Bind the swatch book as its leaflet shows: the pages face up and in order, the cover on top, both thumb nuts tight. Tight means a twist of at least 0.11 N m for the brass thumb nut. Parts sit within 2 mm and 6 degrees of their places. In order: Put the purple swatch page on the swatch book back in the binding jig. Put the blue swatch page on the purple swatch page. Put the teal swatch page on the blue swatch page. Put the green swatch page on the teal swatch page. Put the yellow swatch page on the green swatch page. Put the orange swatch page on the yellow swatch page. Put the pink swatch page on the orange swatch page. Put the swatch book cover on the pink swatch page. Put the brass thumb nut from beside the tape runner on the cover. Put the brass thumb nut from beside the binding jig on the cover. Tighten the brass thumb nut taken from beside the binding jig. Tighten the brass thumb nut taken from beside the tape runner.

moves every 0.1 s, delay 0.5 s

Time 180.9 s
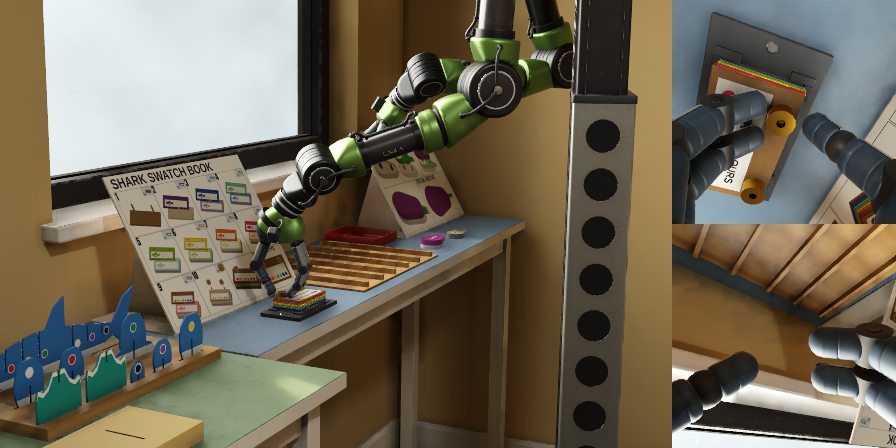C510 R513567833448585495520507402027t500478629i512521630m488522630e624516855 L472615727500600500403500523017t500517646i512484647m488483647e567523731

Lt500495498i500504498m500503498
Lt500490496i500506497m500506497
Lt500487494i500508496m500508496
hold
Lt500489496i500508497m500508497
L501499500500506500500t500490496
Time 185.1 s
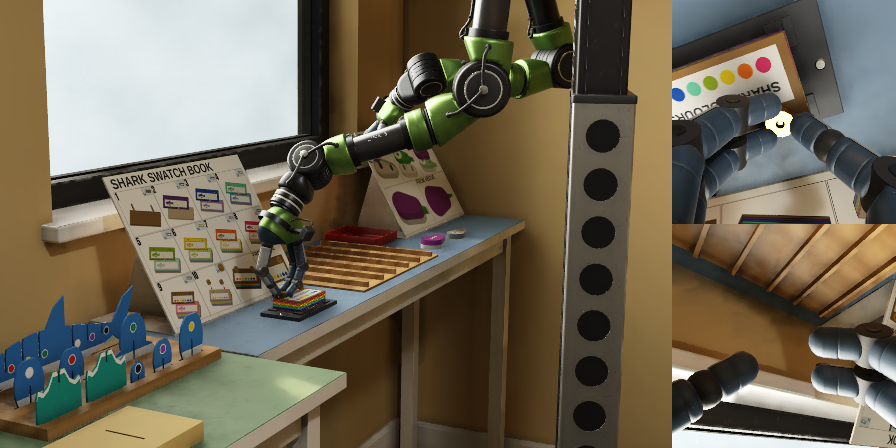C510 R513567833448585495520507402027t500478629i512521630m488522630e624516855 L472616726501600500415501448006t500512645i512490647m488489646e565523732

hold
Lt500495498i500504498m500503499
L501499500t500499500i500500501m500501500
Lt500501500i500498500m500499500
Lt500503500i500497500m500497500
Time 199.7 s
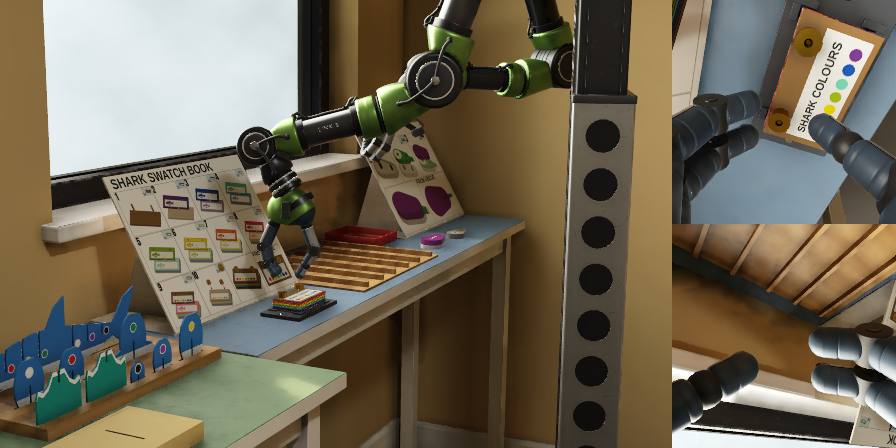C510 R513567833448585495520507402027t500478629i512521630m488522630e624516855 L475607731493600500599507488029t500524646i512478647m488478647e542519732

L503499506504456500500
L504500506504456500500
L504500505503456500500
L504501506503457500500
L503501506503457500500
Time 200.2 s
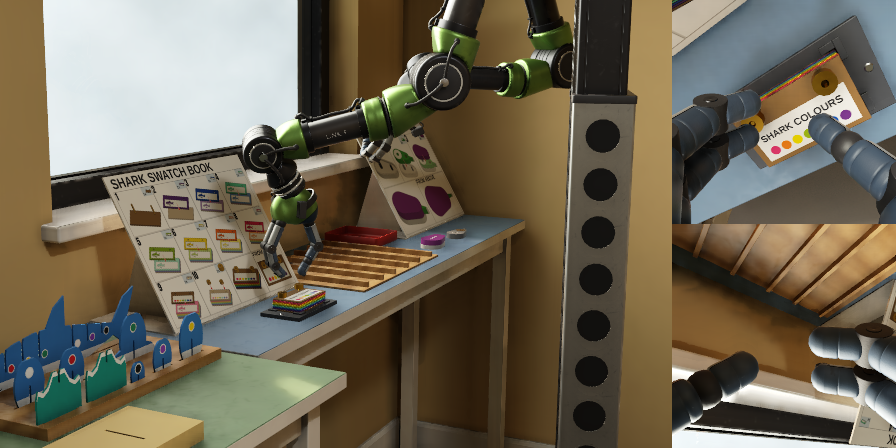C510 R513567833448585495520507402027t500478629i512521630m488522630e624516855 L476607734494600499584506553029t500524646i512478647m488478647e545520730

L503501506502456500500
L504501505502456499500
L504500505502456499500
L504500505501457499500
L503501506501457499500
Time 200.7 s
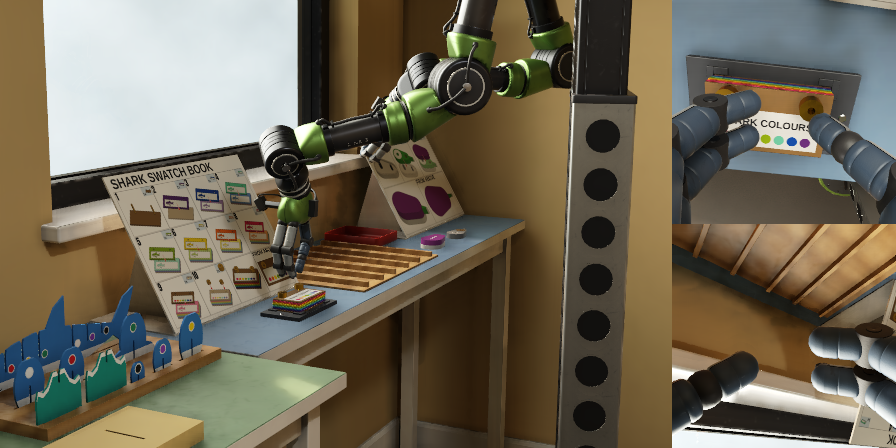C510 R513567833448585495520507402027t500478629i512521630m488522630e624516855 L477608737494600500532502595029t500524646i512478647m488478647e555522730

L503501506501456499500
L503502505501456500500
L503501505501457500500
L503501505501459500500
L503501504502465500500
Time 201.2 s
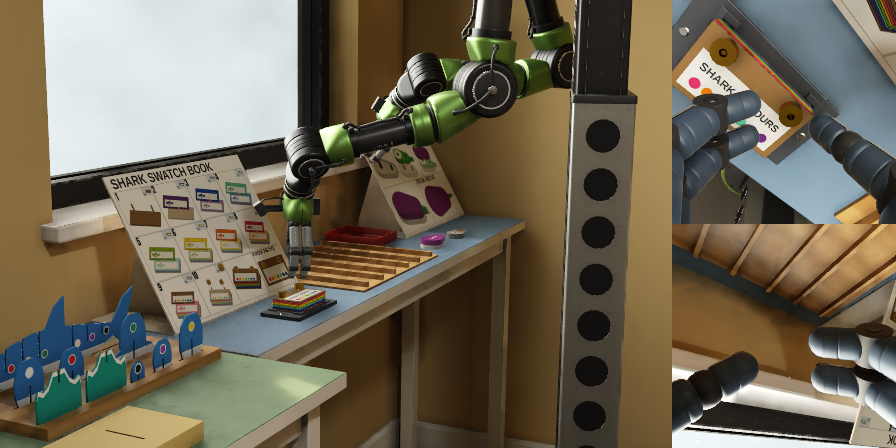C510 R513567833448585495520507402027t500478629i512521630m488522630e624516855 L478608739497600499465500594029t500524646i512478647m488478647e567523731

L502501504501472500500
L501500503501481500500
L501500502500489500500
L501500501500495500500
L501500500500498500500
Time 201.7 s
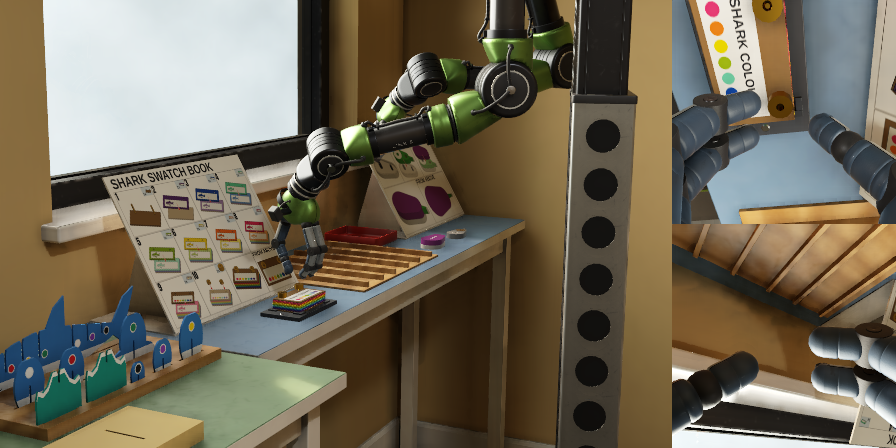C510 R513567833448585495520507402027t500478629i512521630m488522630e624516855 L479609741499600499416500554029t500524646i512478647m488478647e575523732

hold
hold
hold
hold
L501506497
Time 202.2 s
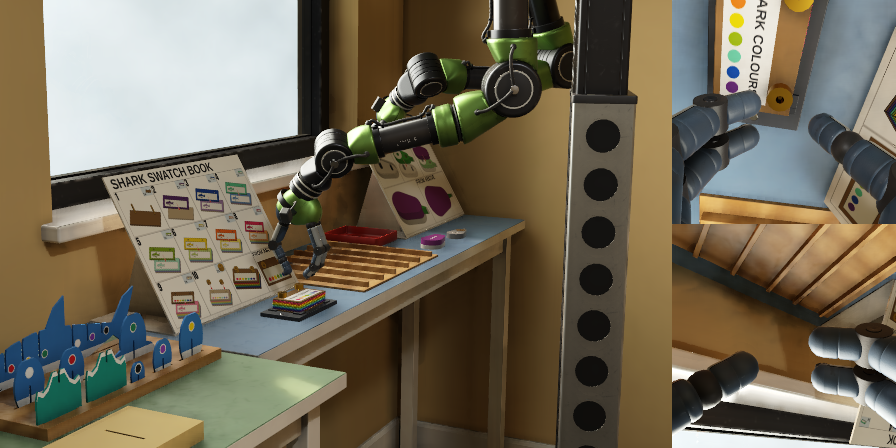C510 R513567833448585495520507402027t500478629i512521630m488522630e624516855 L479609742500600500407500538029t500524646i512478647m488478647e577523731

L501512495
L500515495
L500514497
L500509499
hold
L501501500
hold
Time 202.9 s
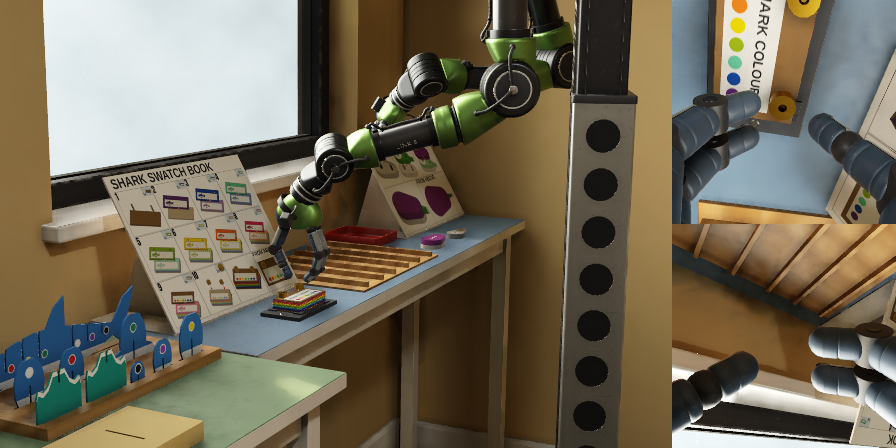C510 R513567833448585495520507402027t500478629i512521630m488522630e624516855 L479613741500600500407500538029t500524646i512478647m488478647e575523731

hold
Lt500495500i500505500m500506500
hold
Lt500495500i500505500m500506500
Lt500495500i500506500m500506500
Lt500495500i500505500m500506500
Lt500495500i500506500m500506500
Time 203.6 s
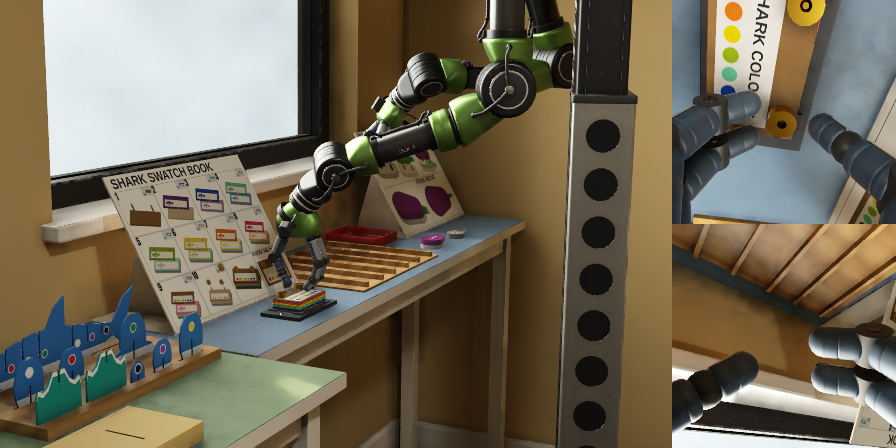C510 R513567833448585495520507402027t500478629i512521630m488522630e624516855 L479615741500600500407500538028t500523646i512478647m488478647e574523732

Lt500495500i500506500m500506500
Lt500500499i500506500m500506500
Lt500498499i500502499m500502499
Lt500493497i500504497m500505497
Lt500488495i500506496m500506496
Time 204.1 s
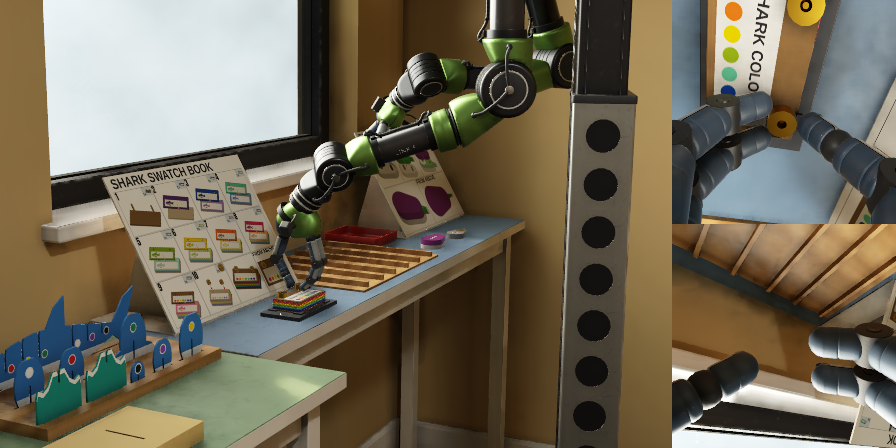C510 R513567833448585495520507402027t500478629i512521630m488522630e624516855 L479615741500600500407500538012t500516646i512486647m488487647e574523732

Lt500487495i500507497m500508497
Lt500489496i500508497m500508497
hold
hold
hold
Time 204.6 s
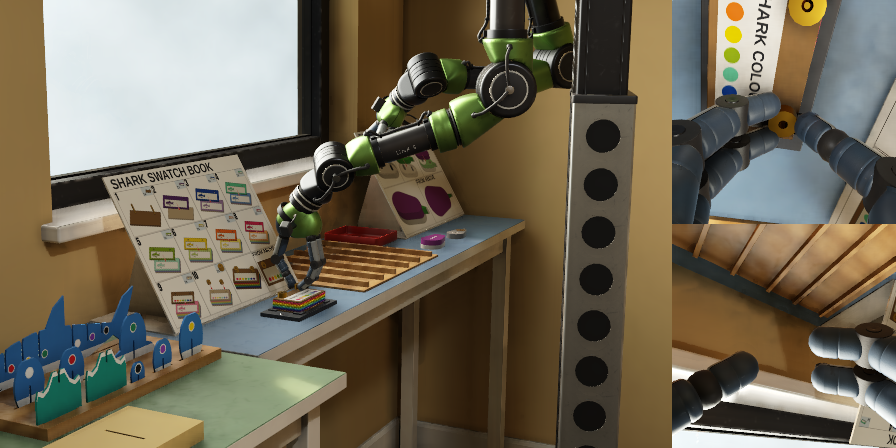C510 R513567833448585495520507402027t500478629i512521630m488522630e624516855 L479615741500600500407500538007t500514645i512489646m488490647e574523732

L501500500500506500500
L501500500500516500500
L501500500500527500500
L501499500500536500500
L501499500500544500500
L502499500501550500500
L502499501501555500500
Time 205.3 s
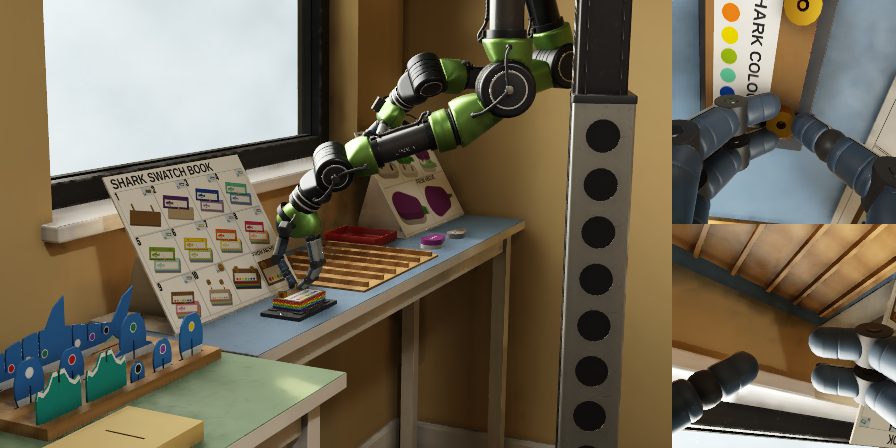C510 R513567833448585495520507402027t500478629i512521630m488522630e624516855 L479615741500600500410500544006t500513645i512489646m488490647e573523732

L502500501501560500500
L502500500500563500500
L502499500500565500500
L502499500500565499500
L502499499500565499500
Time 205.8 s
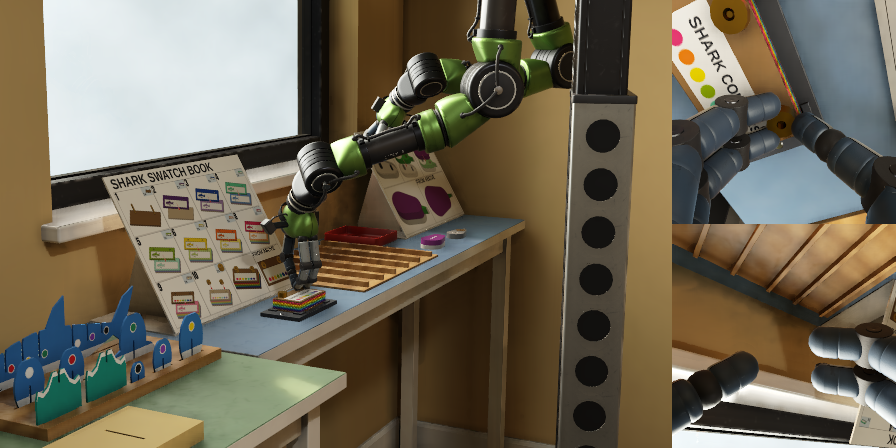C510 R513567833448585495520507402027t500478629i512521630m488522630e624516855 L480615741500600500458500591006t500513645i512489646m488491647e565523731

L502499499500564499500
L502499499500565499500
L502499499500565499500
L502499499500565499500
L502499499500564499500
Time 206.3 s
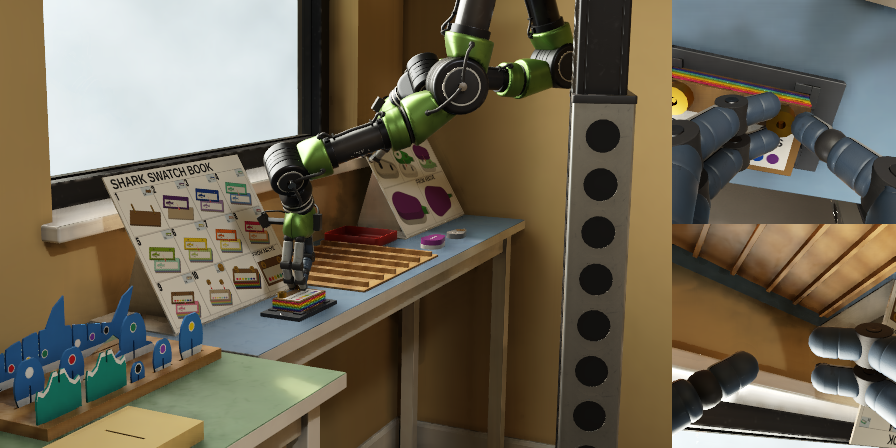C510 R513567833448585495520507402027t500478629i512521630m488522630e624516855 L480616741499600499553501585006t500513645i512489646m488491647e548521731

L502499499499564500500
L501499499499565500500
L501500499499565500500
L501500499499565500500
L501500499499565500500
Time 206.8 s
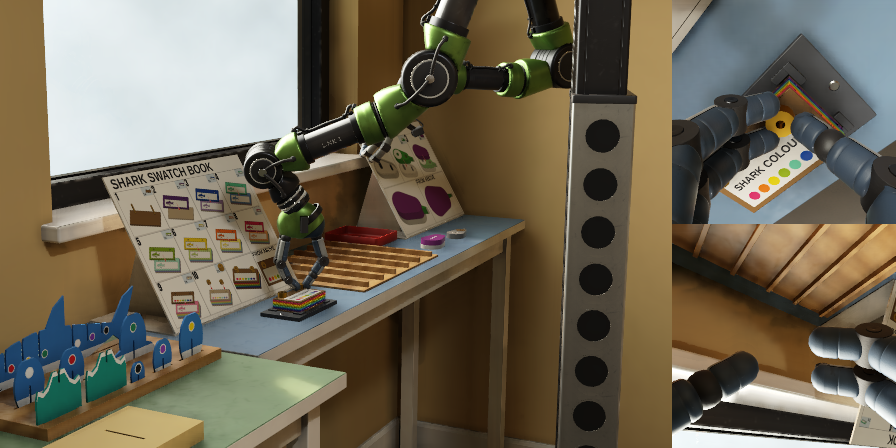C510 R513567833448585495520507402027t500478629i512521630m488522630e624516855 L480616740499600501600501501006t500513645i512489647m488490647e539518734

L501500500500565500500
L501500500500565500500
L501500500500565500500
L501500500500566501500
L501500500500564501500
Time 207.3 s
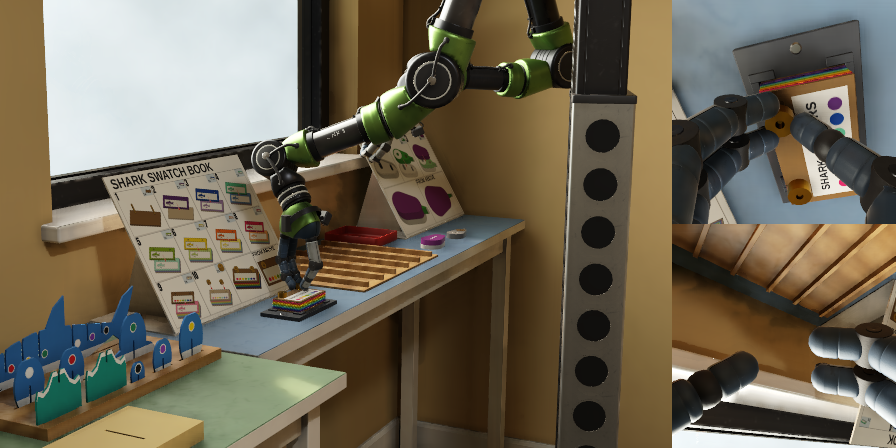C510 R513567833448585495520507402027t500478629i512521630m488522630e624516855 L480616740500600500554500416006t500512645i512489647m488490647e545520737

L501500500500561501500
L501500500500555501500
L501500500501550502500
L502500500501544502500
L502500500501539501500
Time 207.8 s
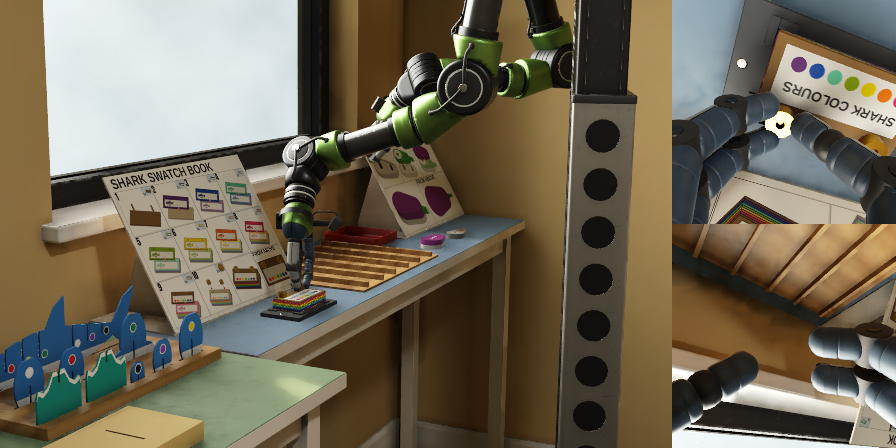C510 R513567833448585495520507402027t500478629i512521630m488522630e624516855 L479615740501600500459501409006t500513645i512489647m488490647e561523734

L501500500501529501500
L501500499501516501500
hold
hold
hold
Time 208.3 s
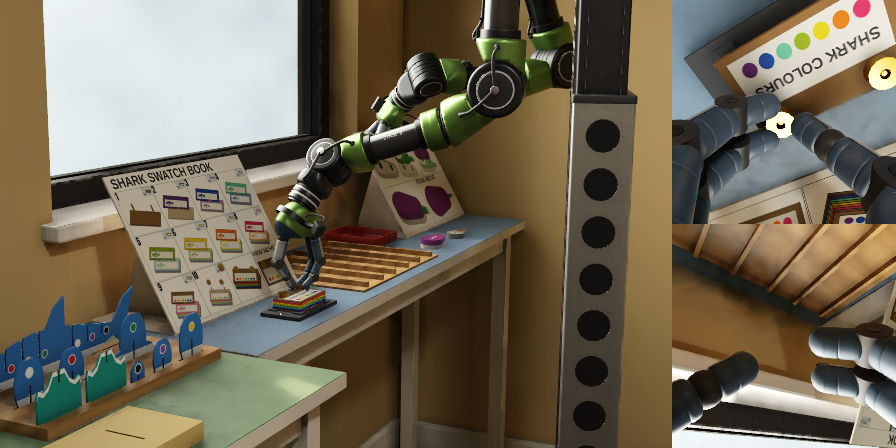C510 R513567833448585495520507402027t500478629i512521630m488522630e624516855 L479615741501600499407500462006t500513645i512489646m488491646e572523731

hold
L502499500t500495498i500504498m500504498
Lt500501500i500501500m500501500
L501498499t500501500i500498500m500498500
L501498499501498500500t500502500i500497500m500497500
L501498499501489500500t500503500i500496500m500496500
L501499500501478501500t500506500i500493500m500491500
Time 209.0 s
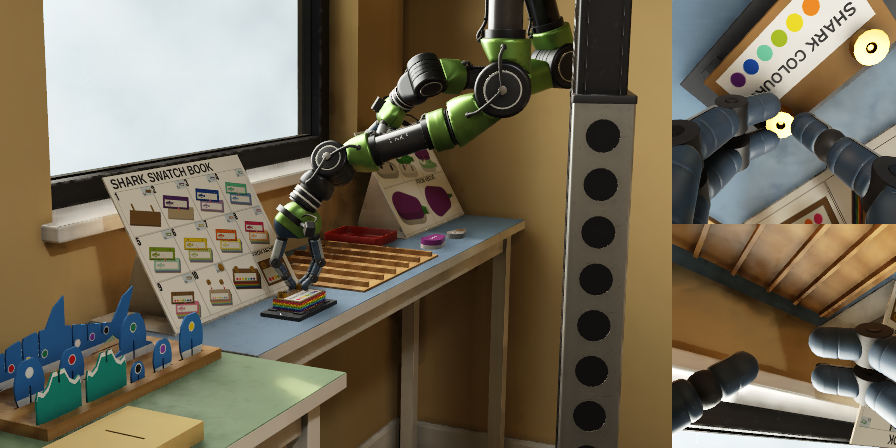C510 R513567833448585495520507402027t500478629i512521630m488522630e624516855 L479616740500600499403500476006t500513645i512489646m488491646e573523731

L500498500501467501500t500507500m500491500
L500497500500459501500t500504500m500494500
L500497500500452500500t500501500m500498500
L501498500500448500500t500499500
L500498500500443500500
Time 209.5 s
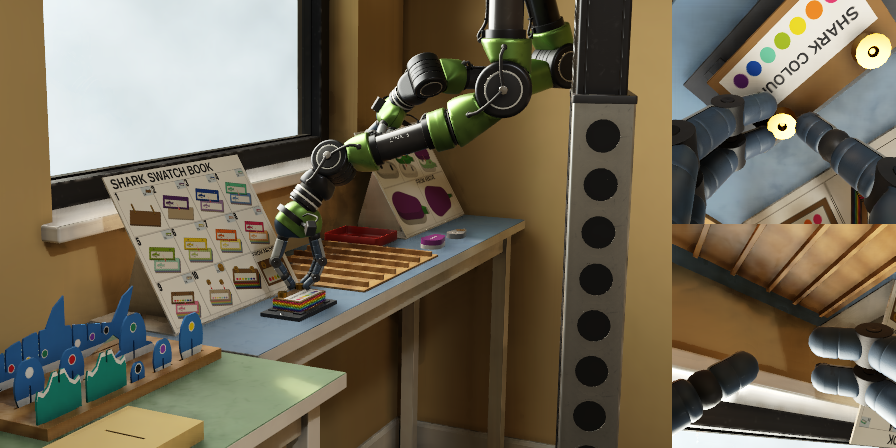C510 R513567833448585495520507402027t500478629i512521630m488522630e624516855 L480615740501600499405501469014t500517646i512486647m488487647e573523731

L501499499500438500500
L501499500500436499500
L502499500500435499500
L502499501500435499500
L502499501500435499500
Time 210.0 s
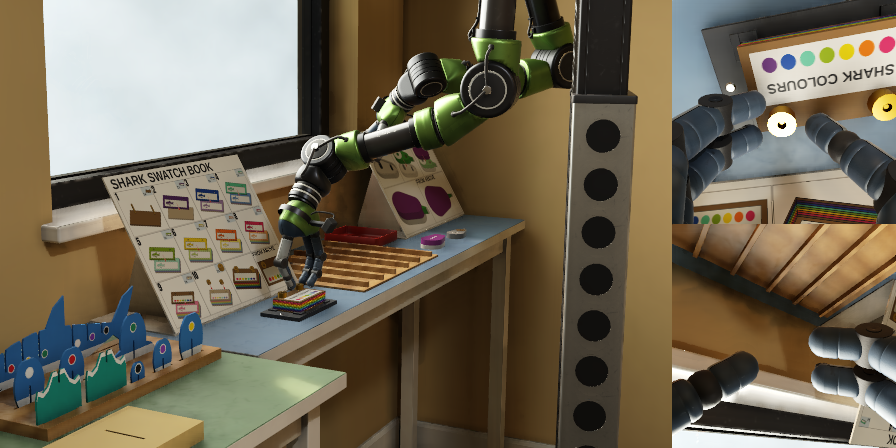C510 R513567833448585495520507402027t500478629i512521630m488522630e624516855 L480615740500600501446500416024t500521645i512481647m488480647e564523733

L502499501500435499500
L502499501501435499500
L502499501501435499500
L501499501501435499500
L500499501501435499500
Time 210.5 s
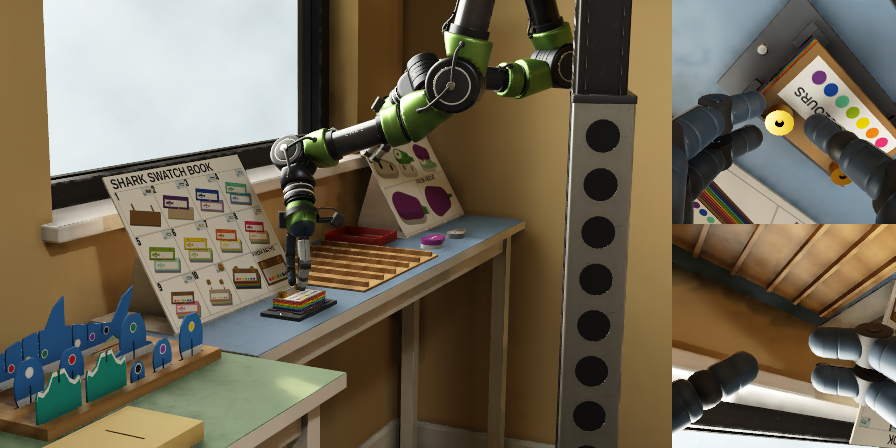C510 R513567833448585495520507402027t500478629i512521630m488522630e624516855 L480615740499600500541501409024t500521645i512481647m488480647e548521737

L500499501501435500500
L501500501501435500500
L501500501501435500500
L500499500501435500500
L500499500501435500500
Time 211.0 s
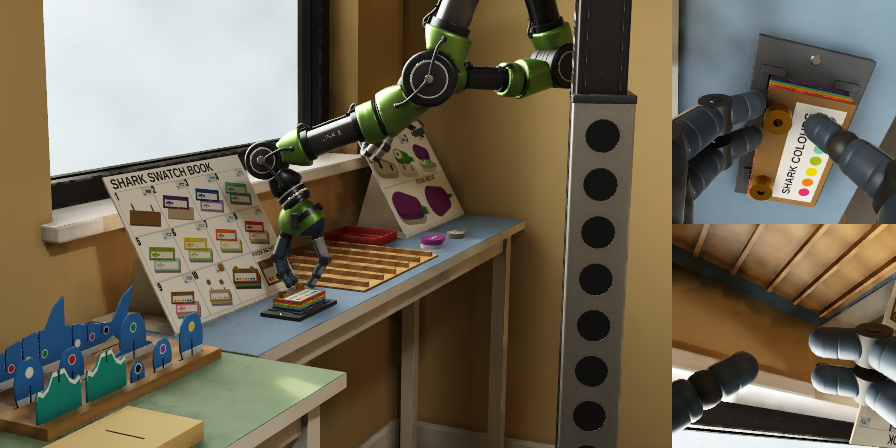C510 R513567833448585495520507402027t500478629i512521630m488522630e624516855 L480614741499600499599501485024t500521645i512481647m488480647e539518735

L500499500501435501500
L500499500500435501500
L500499500500435501500
L500500500500435501500
L500500500501438501500
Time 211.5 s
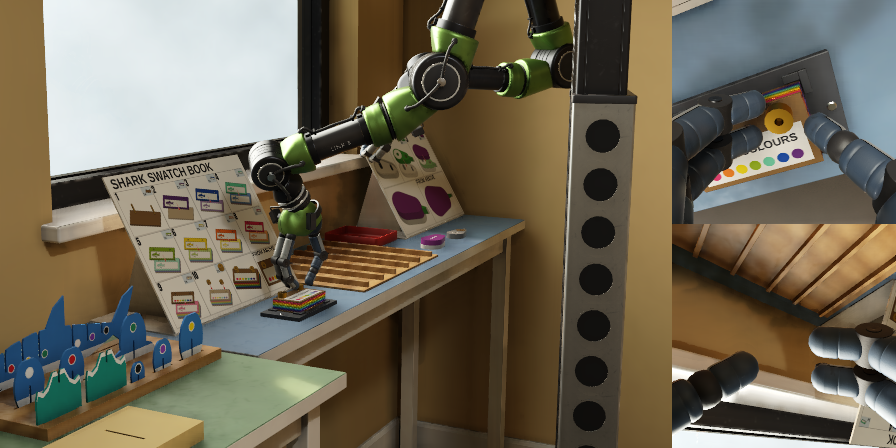C510 R513567833448585495520507402027t500478629i512521630m488522630e624516855 L480614741500600499565501576024t500521645i512481647m488480647e547521731

L500500500500442501500
L500501499500448501500
L500501499499453501500
L501501499499459502500
L500500499499466502500
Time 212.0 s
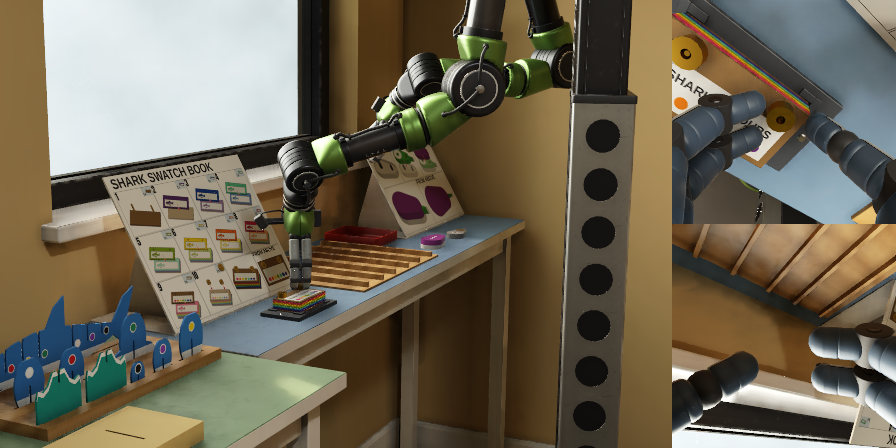C510 R513567833448585495520507402027t500478629i512521630m488522630e624516855 L480615741501600500471501596024t500521645i512481647m488480647e564523731

L501500500500478501500
hold
hold
hold
hold
